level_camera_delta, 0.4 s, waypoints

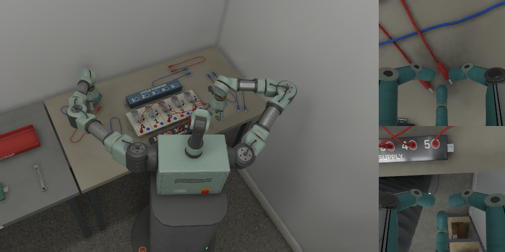R 286 1353 1029, 0 100 0, 100 0 -5, 24, tips 0 -20 132, 17 10 133, -17 10 132. L -376 1520 1166, -1 100 0, -96 -1 30, 24, tips 0 20 133, 17 -10 132, -17 -10 132. Base. Camera 1540, 9 81 57, 99 -11 0

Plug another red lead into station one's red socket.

R501500500500500499501t500500500i501500500m500500500 L498522496500501499491t500495500i496502500m504502500 B500500500
